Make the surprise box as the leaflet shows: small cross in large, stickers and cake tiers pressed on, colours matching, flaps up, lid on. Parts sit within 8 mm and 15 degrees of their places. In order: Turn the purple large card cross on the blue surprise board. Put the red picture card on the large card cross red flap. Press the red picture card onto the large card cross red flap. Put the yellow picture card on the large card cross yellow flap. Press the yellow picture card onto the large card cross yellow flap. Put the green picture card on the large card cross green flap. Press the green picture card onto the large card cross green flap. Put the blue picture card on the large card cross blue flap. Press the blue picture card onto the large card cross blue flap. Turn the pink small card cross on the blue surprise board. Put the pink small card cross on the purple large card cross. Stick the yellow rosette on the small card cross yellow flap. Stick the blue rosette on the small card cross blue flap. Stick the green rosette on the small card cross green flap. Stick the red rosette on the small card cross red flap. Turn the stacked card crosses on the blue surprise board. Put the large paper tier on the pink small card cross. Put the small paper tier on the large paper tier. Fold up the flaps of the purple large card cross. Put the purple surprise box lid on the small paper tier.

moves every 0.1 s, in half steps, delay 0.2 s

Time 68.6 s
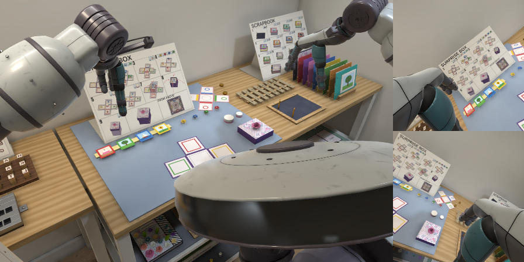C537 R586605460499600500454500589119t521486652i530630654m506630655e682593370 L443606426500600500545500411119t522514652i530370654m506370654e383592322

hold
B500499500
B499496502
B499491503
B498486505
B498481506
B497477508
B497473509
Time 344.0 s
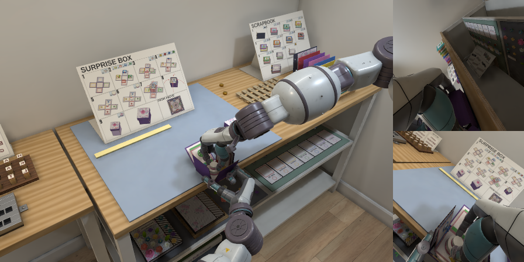C537 R515670426500600500427500569011t522536653i524578655m509556578e641588445 L521673419440499580420501440066t521502654i522386656m509446585e475694265

Li500503500
Lm500499498
Lt500496500i500505500m500499498
Lm500498498
hold
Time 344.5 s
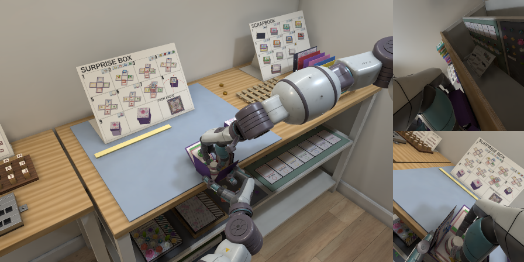C537 R515670426500600500427500569011t522536653i524578655m509556578e641588445 L521673419440499580420501440064t522501654i522387656m509446580e475694265

Lt500495500i500505500
hold
Lt500494500i500505500
Lt501494500i500505500
Lt501494500i500505500
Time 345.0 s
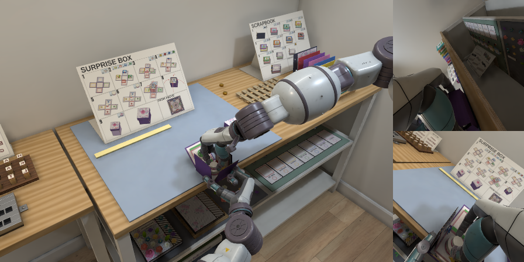C537 R515670426500600500427500569011t522536653i524578655m509556578e641588445 L521673419440499580420501440061t521499654i522391656m508444578e475694265

Lt501494500i501506500
Lt501494500i501506500
Li500504500
Lt500496500i500502500m500501501
Lt500497500m500501503
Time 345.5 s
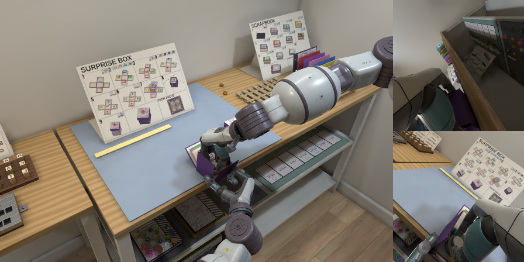C537 R515670426500600500427500569011t522536653i524578655m509556578e641588445 L521673420440499580420501440055t522494653i522394655m508444578e475694265

Lt500499500i500500499m500501504
Lm500501505
Li500499500m500501505
Lt500499500m500500505
Lm500500505
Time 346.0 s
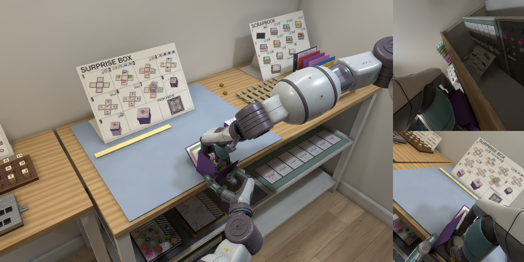C537 R515670426500600500427500569011t522536653i524578655m509556578e641588445 L521673419440499580420501440054t521494653i522392654m508445582e475694265

L500500500t500499500m500500504
Li500501500m500500503
Lt500499500m500500502
Lm500500502
Lt500499500
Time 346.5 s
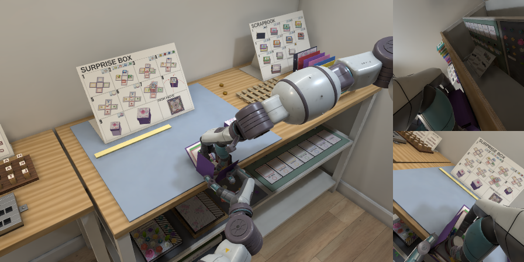C537 R515670426500600500427500569011t522536653i524578655m509556578e641588445 L521673419440499580420501440056t521495653i521390655m508446589e475694265

hold
Rt501509497i501492498
R500504500t500504499i500497499 Lt500499500m500499501
R500502500t500499500i500501500
hold
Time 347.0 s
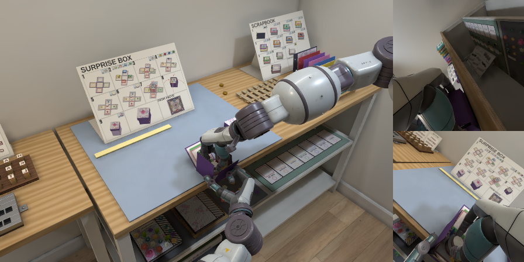C537 R515670426500600500427500569011t521536653i524578655m509556578e641588445 L521673419440499580420501440057t521495653i521390655m508446591e475694265

Rt501499500i500501500
Rt501499500
R498500502t501497500i500502500 L500500500
R498498502t501493500i499507500m500499504
R497496505t501491500i499508500m500499507
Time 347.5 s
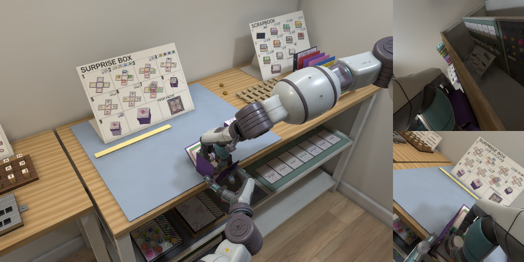C537 R515670426500600500427500569013t521534653i523580655m509556578e641588445 L521673419440499580420501440058t521496653i521389655m508446591e475694265

R497488505t500491500m500500507
R495478507t500493500m500500508
R493460511m500500507
R490446516t500501500m500499506e499474492
R490422514t500504500m500500503e507458489
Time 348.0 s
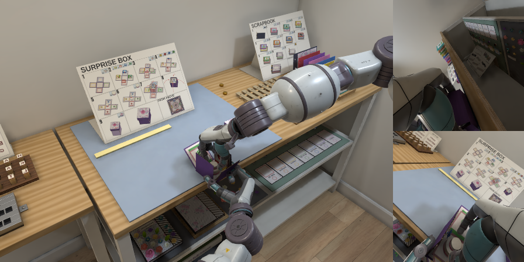C537 R514668427500600500427500569027t521525653i522588655m509555586e641587445 L521673419440499580420501440058t521496653i521389655m508445591e476694265

R491404509m500500502e506456487
R493404507e508456487
R497426505
R499458504
hold
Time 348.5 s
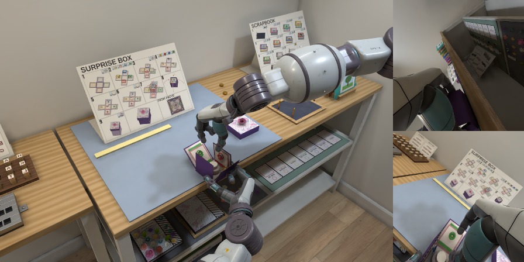C537 R512648430500600500427500569024t522527653i522589655m509554592e642578442 L521673419440499580420501440058t521496653i521389655m508445591e475694265

hold
hold
hold
Ri500501501m500500501
Rt499492502i501510502m499501512
Rt500479502i500525501m498511535
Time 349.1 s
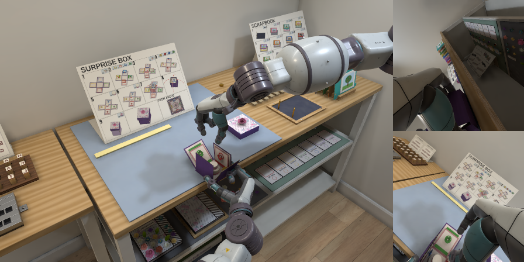C537 R511643430500600500427500569024t522527653i522589655m509554593e643576442 L521673419440499580420501440058t521496653i521389655m508445591e475694265

Rt500466500i504530500m496544555
Rt501471498i503528497m497570547
Rt500480497i507516497m499562525
Rt500490498i505508498m501531506
Rm501513500
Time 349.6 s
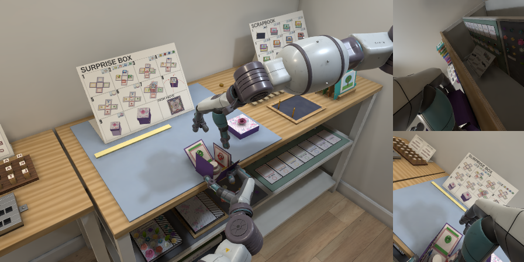C537 R511643430500600500427500569102t522494654i526624655m505607654e643576441 L521673419440499580420501440058t521496653i521389655m508445591e475694265

hold
Rt500499500
hold
Rt500502501i500498501m500498500
R513502518500486500500
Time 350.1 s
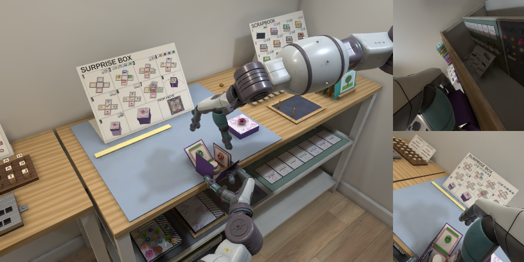C537 R511643430500600500427500569119t521486652i530629654m506630655e643576441 L521673419440499580420501440058t521496653i521389655m508445591e475694265

R528506543500470500500
R544510571500454500500
R554514583500444500500e592550509
R557512587498438500500m500499499e583546505
R554512583498440500500 Le496496501
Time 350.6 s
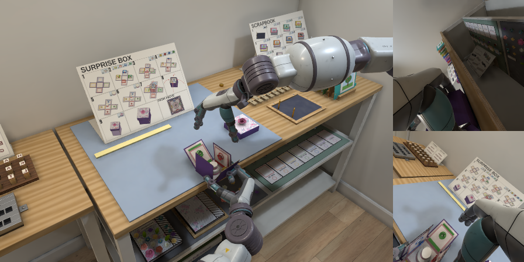C537 R517644440500600501413500550119t522489653i530627654m506628655e652581443 L521673419440500580420501440058t521496653i521389655m508445591e475694265

R552510584498442500500e549564507
R552510586498442500500e534590513
R555516587498440498500e516598514 Le502500500
R557514591498436498500
R557516587498436498500
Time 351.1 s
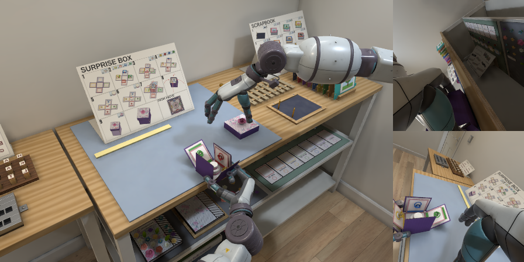C537 R530646461500600500400500500118t522489653i530627654m506627654e667596445 L521673419440500580420501440058t521496653i521389655m508445591e475694265

R547512576498444498500
R539518565500454498500
R534532556500460498500
R528550545500468498500e469520506
R518558528500480498500e482518502
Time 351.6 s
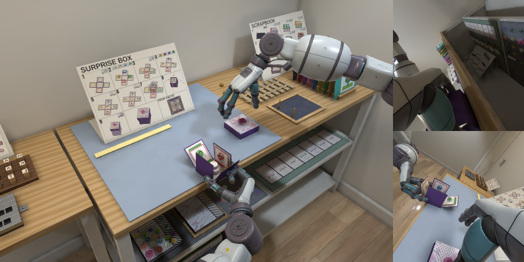C537 R543650480499600500411499454118t522489653i530627654m506627654e664609447 L521673419440500580420501440058t521496653i521389655m508445591e475693265

R508550513e492514501
R502528502500498498500
hold
hold
hold
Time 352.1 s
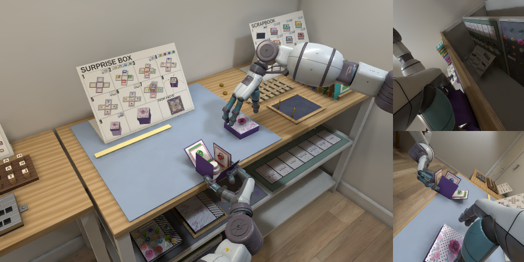C537 R546661485500600500418500443118t522489653i530627654m506627654e660614448 L521673419440499580420501440058t521496653i521389655m508445591e475693265

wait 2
R500518502
R502536502
R502546502
R502542502
R502536502
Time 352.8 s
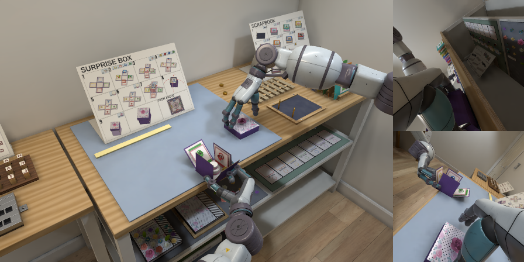C537 R546665485500600500418500443118t522489653i530627654m506627654e660615448 L521673419440499580420501440058t521496653i521389655m508445591e475693265

R502528500
R500516500
hold
hold
hold
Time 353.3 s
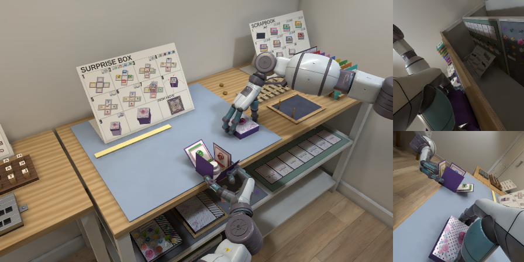C537 R547672486500600500418500443118t522489653i530627654m506627654e661619448 L521673419440499580420501440058t521496653i521389655m508445591e475693265

Rt500505500i500496500m500496500
Rt500507500i500495500m500494500
Rt500506500i500495500m500494500
Rt500506500i500495500m500494500
Rt500507500i500495500m500494500
Rt500507500i500495500m500494500
Rt500502500i500495500m500499500
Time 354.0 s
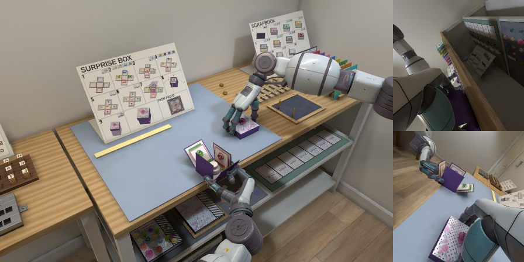C537 R547672486500600500418500443103t522496653i530620655m506620654e660619448 L521673419440499580420501440058t521496653i521389655m508445591e475693265

Rt500508501i500497501m500498501
Rt500515501i500493501m500496500
Rt500522501i500489501m500493500
Rt500520501
Ri499487501m500492500
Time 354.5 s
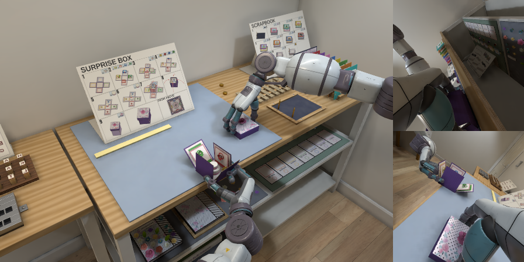C537 R547672486500600500418500443096t522501653i530617655m506618654e660619448 L521673419440499580420501440058t521496653i521389655m508445591e475693265

hold
Rt501519500m500492500
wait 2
R500474500e502482500
R500444500e502470500
R500408500e498458500
R497394496e490458501
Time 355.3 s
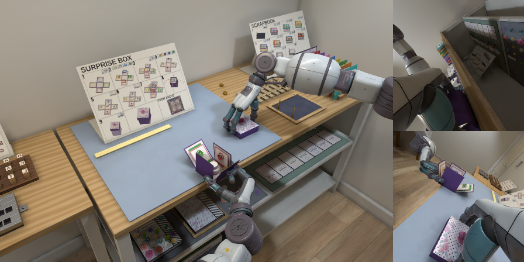C537 R547671486500600500418500443093t522503653i530616655m506616654e660618448 L521674419440500580420501440058t521496653i521389655m508445591e475693265

R479392483495500497500e472456502
R459408463491500493500e452460503
R433440443486498488500e432472501
R418466431482498486500e413482502
R409488424480498485500e403490499
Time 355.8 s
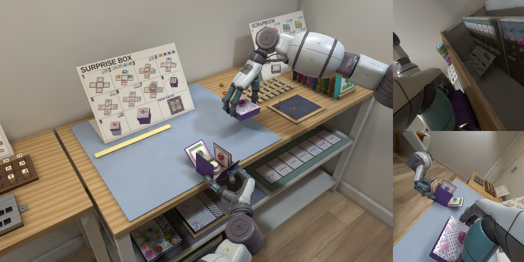C537 R543647482502600497418500443093t522503653i529616655m506616654e656608448 L522673419440499580420501440058t521496653i521389655m508445591e475694265

R409488424480498487500e406488495
R410488422480498487500e404492491
R412488421480498487500e405496487
R410488422480498487500e397500484
R413490423482498486500e402500479
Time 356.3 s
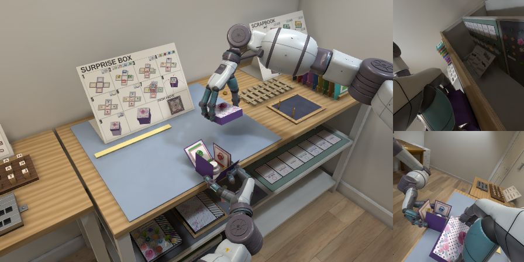C537 R522641463514597481419500441093t522503653i529616655m506616654e633604447 L521673419440499580420501440058t521496653i521389655m508445591e475693265

R426490436484500488500e416500479
R445492451489500491500e437502483
R472496474494500497500e466500491
R491500491
R500500502500500500500
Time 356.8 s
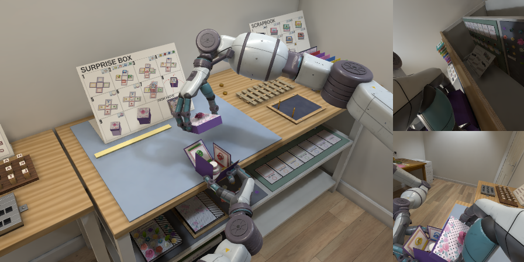C537 R503638445525591467420500440093t522503653i529616655m506616654e611604442 L521673419440499580420501440058t521496653i521389655m508445591e475694265

R502502500
hold
R494508503498498498500
R487524506494494497500
R481540509491492493500
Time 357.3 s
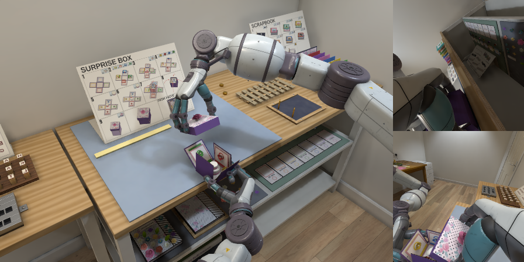C537 R502638444526591466420500440093t522503653i529616655m506616654e609604442 L521673419440499580420501440058t521496653i521389655m508445591e475693265

R484546512491494491500
R488544512491498493500
R491544511493500493500
R493542511493500491500
R495540505491500491500
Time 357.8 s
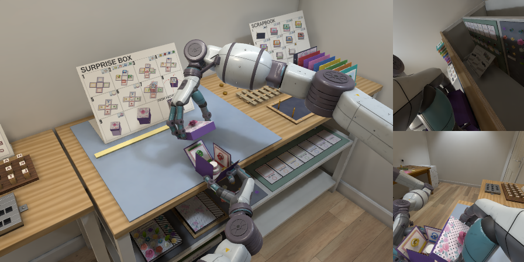C537 R499646446531587461423499437093t522503653i529616655m506616654e598610438 L521674419440500580420501440058t521496653i521389655m508445591e475693265

R498540500489500491500
R500536500489500491500e470518486
R504528497493500491500
R507512491497500494500
R514496484
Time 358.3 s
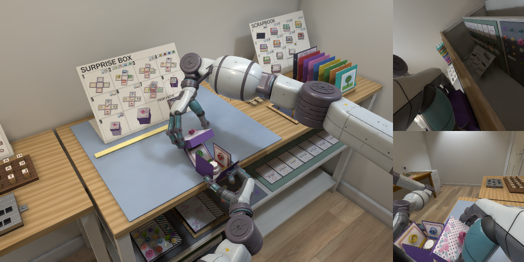C537 R498656447537580453422499437093t522503653i529616655m506616654e590617434 L521673419440499580420501440058t521496653i521389655m508445591e475693265

R518484481502500502500
R519480479507500505500 L502500500498500498500
R519484477512500511500 L500500500495500497500
R519488477514500512500 L500498500493500495500
R519488477514500514500 L500498500493500493500
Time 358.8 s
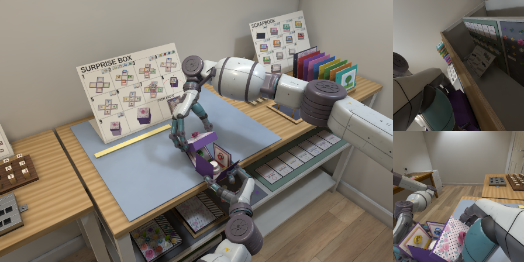C537 R501656443538580454423501437093t522503653i529616655m506616654e597616437 L521674419440500580420501440058t521496653i521389655m508445591e474693265

R517488477514500514500 L500498500491500491500
R519490477514500512500t500519500i501488501e559484518 L500498500488500489500
R519492477512500511500e555484515 L498494502486500490500
R519492479512500512500e554486513 L498496502484500490500
R517494479512500511500e550492511 L498496500482500488500
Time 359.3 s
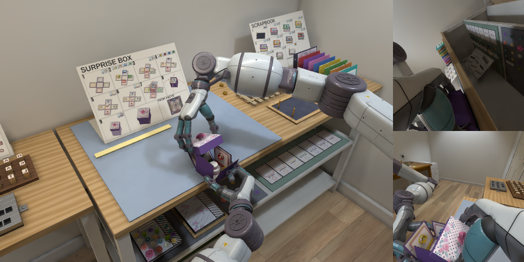C537 R505653438529589466423501436093t522503653i530616655m506616654e613613443 L521673419440509580420502440058t521496653i521389655m508445591e471689268

R517492479509500509500e544492508 L498494500480500487500
R517498477507500507500e535498507 L500496500477500483500
R516492482507500507500e537494505 L498490502477500483500
R516498482507500507500e531494506 L500496502480500485500
R514498484505500505500 L498496502484500486500
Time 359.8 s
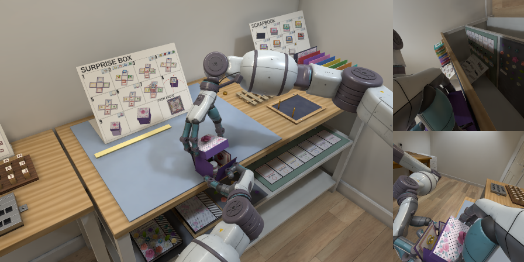C537 R510652433522594474423501436093t521503653i530616655m506616654e624610446 L521673419443527577420501440058t521496653i521389655m508445591e466680273

R512500484505500505500 L498498502484500488500
R512500486505500505500 L496496503484500490500
R512500486505500505500 L498496502486500490500
R512502486505500505500 L498496502486500488500
R509502489505502505500 L498496502489500491500
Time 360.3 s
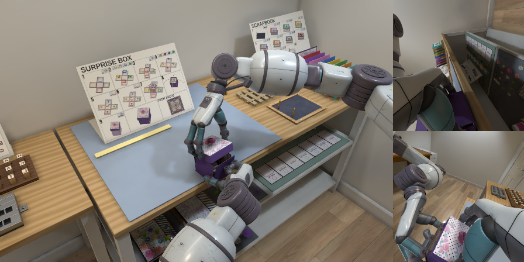C537 R513652429517596480423500436093t521503653i530616655m506616654e632609447 L521673420447545572420501440058t521496653i521389655m508445591e462672278

R505502491505500503500
R503504495507500505500
R503506495509500509500
R505508495512500511500
R505510495514500510500t502519500i499488501
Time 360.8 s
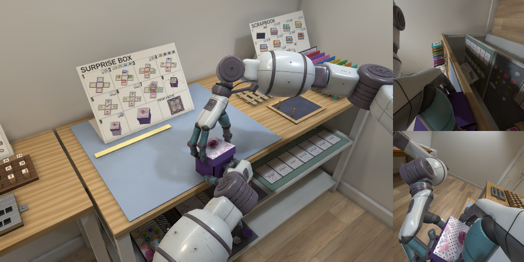C537 R515653426513598485423500437093t521503653i530616655m506616654e636609448 L521673420449552568420501440058t521496653i521389655m508445591e461669280

R503508495509500509500e520494501
R502504498505500505500
hold
hold
hold
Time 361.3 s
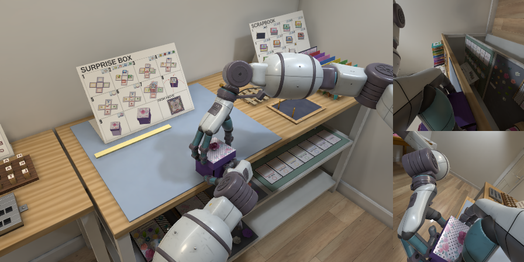C537 R515654426506600493422500437093t522503653i530616655m506616654e641608448 L521673420449552569420502440058t521496653i521389655m508445591e460669281

Lt500499500i500501500
Lt500501500i500501500
Li500499500
Lt500501500
Lt500501500i500499500
Lt500501500i500499500
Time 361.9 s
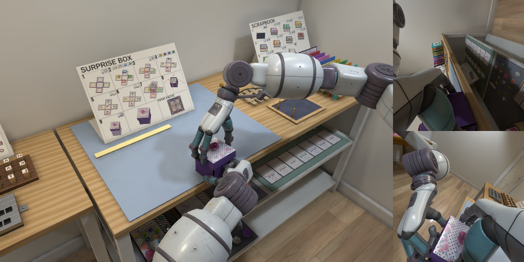C537 R515654426505600493423500437093t522503653i530616655m506616654e641608448 L521672420449552569420501440060t521497653i521389655m508445591e460669281

Lt500505500i500495500
Lt500508500i500491500m500500501
Lt500508500i500491500
Li500495500m500500502
hold
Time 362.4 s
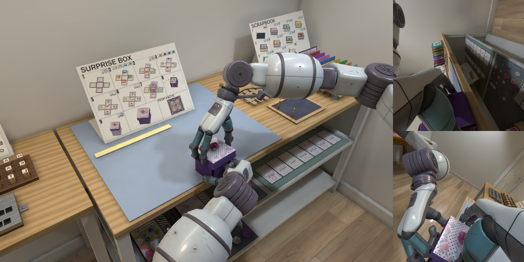C537 R515654426505600493423500437093t522503653i530616655m506616654e641608448 L521672420449552568420501440068t521502653i521382655m508445592e460669281

hold
L505500493502500500500
L514502482505500503500
L520506471509500507500
L526510466514500510500
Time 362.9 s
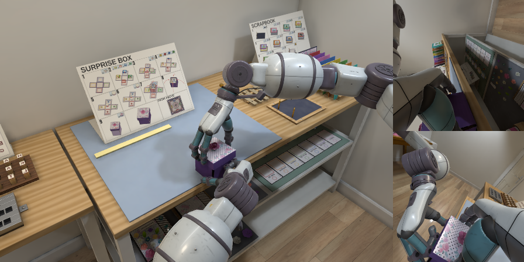C537 R515655426505600493423500437093t522503653i530616655m506616654e641608448 L522672419449552569420502440076t521507653i521377655m508445593e460669280

R500504500504500501500 L527512464518500514500
R497510505509500507500 L527514464520500515500e519542461
R490512514511500509500 L520510473518500514500m500500499
R480510527 L510504486
R470504534 Li500501500
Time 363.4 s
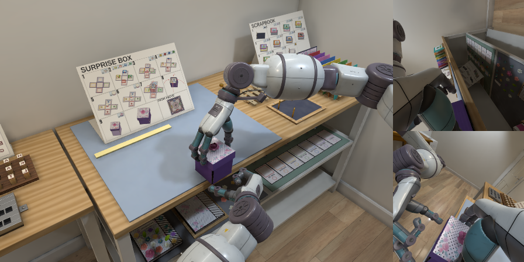C537 R515656426503600497423500437093t522503653i530616655m506616654e642608448 L528674411445537575420502440076t521507653i521377655m508445593e464677273

R467504539500500502500 L498502500
R472504532e473496498
R483504523502500502500e482494499
R489504512e492498499
R499514504
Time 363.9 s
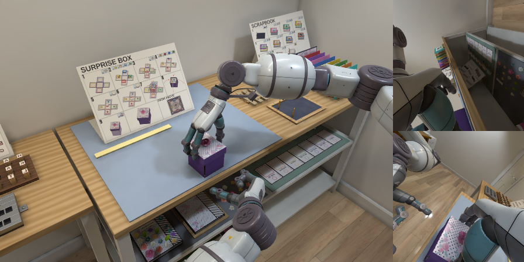C537 R508657434501600499423500437093t522503653i530616655m506616654e637610448 L528674410444534576420502440075t521507653i521378655m508445593e465680270

R500512502
R500510502t499519500
R500510502
hold
hold
hold
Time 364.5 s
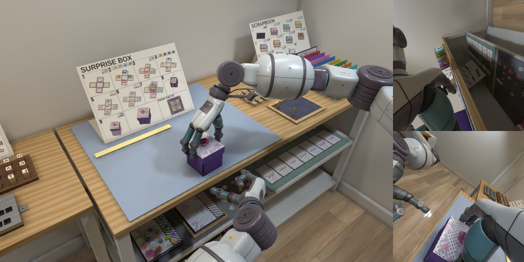C537 R507658435500600500423500437093t522503653i530616655m506616654e636610448 L529674410444534576420502440075t521507653i521378655m508445593e465680270

R500508502t499514501i500491501m500494500
R500506502t500505500i500497500m500498500
R500504502t500499500i500501500m500501500
hold
R500502502i500501500m500501500
R500496500t500500501
R500468500t500498500i500502500m500503500
R500436500t500492500i500502501m500507500
R500404500t500491500i500508500m500509500e497456496
R500394498t499490499i500508499m500509500e495448495
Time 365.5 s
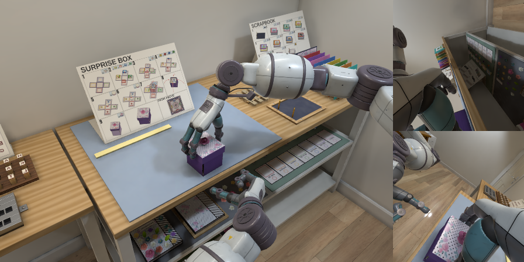C537 R507657436500600500423500437099t522499653i530619654m506619654e636609448 L528674410444534576420502440075t521507653i521378655m508445593e465680270

R500404500t499493498i500507498e493450493 L500500500e502500502
R500428500i500503499
R500460500
R500488500t500499500
hold
